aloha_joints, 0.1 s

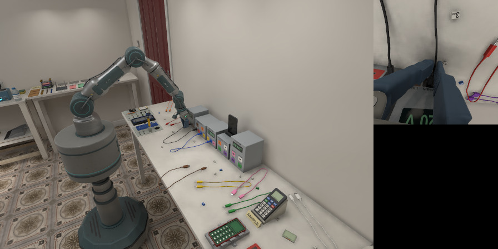R joints 9 50 96 19 24 -23, 651 -70 29, 21 10 -97, 4 99 11, 6. Torso joints 224. Base. Camera 18 -1307 776, 41 78 -47, 87 -49 -5
[0.164, 0.876, 1.677, 0.333, 0.415, -0.404, 0.07, 0.224, 0.000, 0.000, 0.000]

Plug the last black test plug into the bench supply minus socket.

[0.164, 0.859, 1.718, 0.383, 0.351, -0.451, 0.33, 0.224, 0.001, 0.000, 0.000]
